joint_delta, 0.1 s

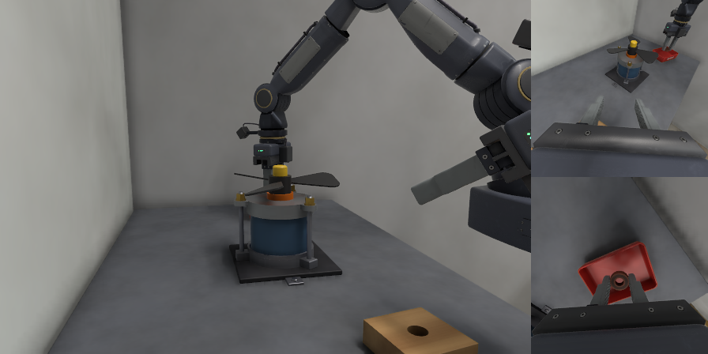R joints 23 39 -37 84 12 48 -4, 385 -563 53, 0 0 -100, -80 -60 0, 32. L joints 22 43 41 123 -42 -7 -23, 443 -36 157, 35 -77 -53, -91 -41 0, 56. Torso joints 486. Base. Camera 790 266 235, -42 -90 -15, -91 42 -1

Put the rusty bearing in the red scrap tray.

R516524512500511475493490 B500500500
